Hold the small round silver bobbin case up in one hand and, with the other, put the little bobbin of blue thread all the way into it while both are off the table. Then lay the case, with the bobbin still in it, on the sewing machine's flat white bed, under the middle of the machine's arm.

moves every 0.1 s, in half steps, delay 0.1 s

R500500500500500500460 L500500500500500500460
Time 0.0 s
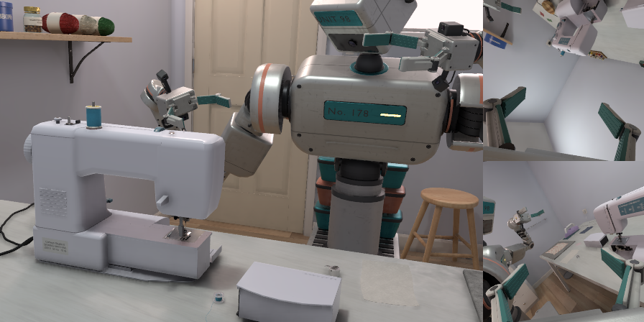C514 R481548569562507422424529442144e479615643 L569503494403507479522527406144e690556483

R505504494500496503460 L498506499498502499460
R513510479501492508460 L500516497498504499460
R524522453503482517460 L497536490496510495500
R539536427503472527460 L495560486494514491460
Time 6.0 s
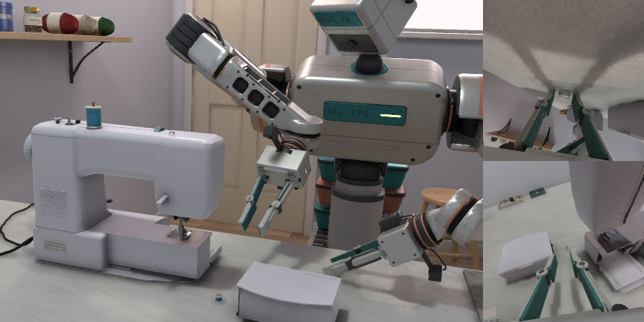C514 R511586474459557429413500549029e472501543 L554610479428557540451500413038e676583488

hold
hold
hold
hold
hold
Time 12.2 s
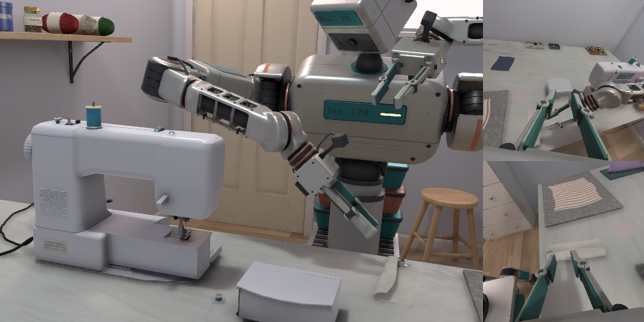C514 R574592487575565484477502403032e458534543 L576525494443552436424495564034e686495493

R581556528495454484500
R559548518495470489500
R537538510
R519524504500494497500
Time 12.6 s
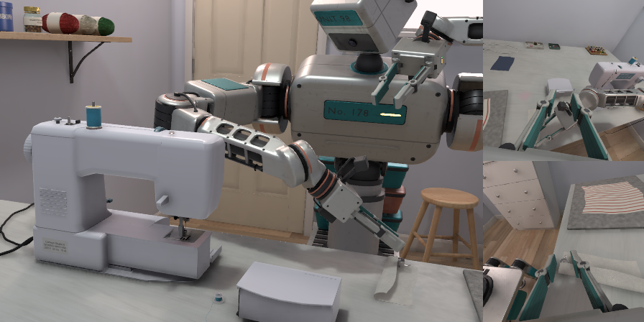C514 R587601491581558502502500400032e466549537 L576525494443552436424495564034e686495494

hold
hold
R500502500
hold
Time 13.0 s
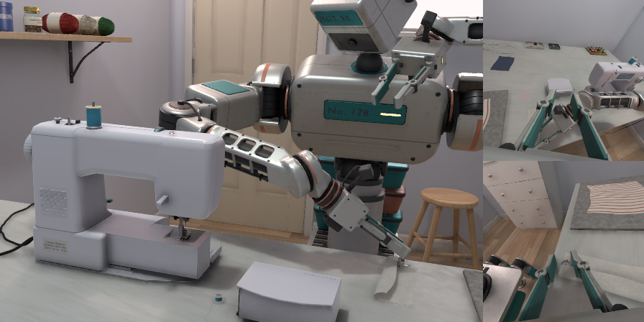C514 R588603491582557503504500400032e466550537 L576525494443552436424495564034e686495494

hold
R502504501
R504508501
R509514502
R509518502
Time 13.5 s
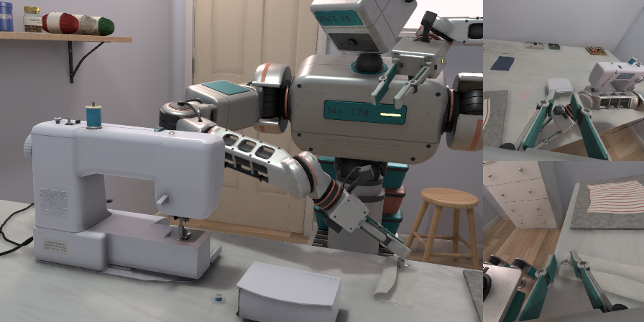C514 R589604491582557503504500400032e467551537 L576525494443552436424495564034e686495493

R507520500
R504520501
R503516500
R500512500
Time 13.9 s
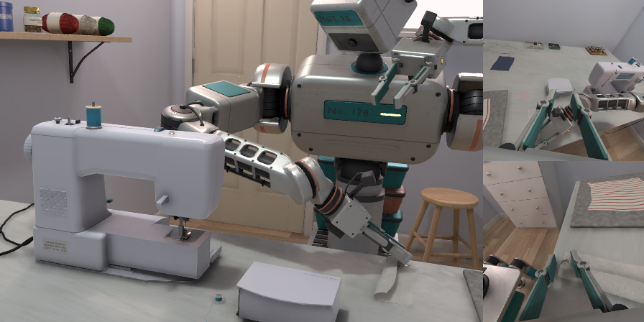C514 R590607491582557503504500400032e468553536 L576525494443552436424495564034e686495493

hold
R500504500
hold
hold
hold
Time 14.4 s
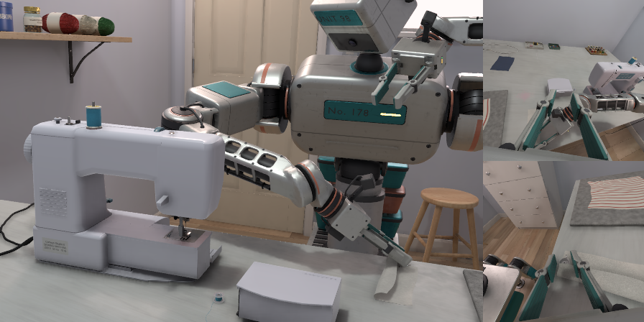C514 R590608491582557503504500400032e468553536 L576525494443552436424495564034e686495493

hold
hold
hold
hold
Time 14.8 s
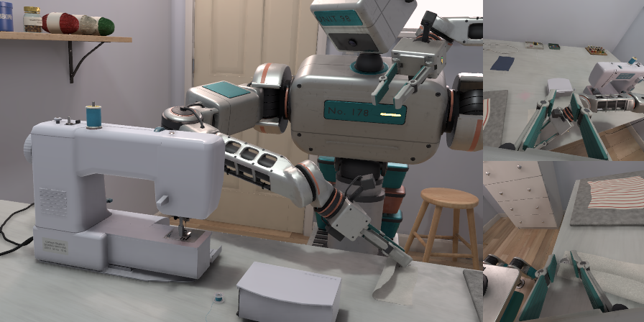C514 R590608491582557503504500400032e468553536 L576525494443552436424495564034e686495493

hold
R500500500500500500468
hold
hold
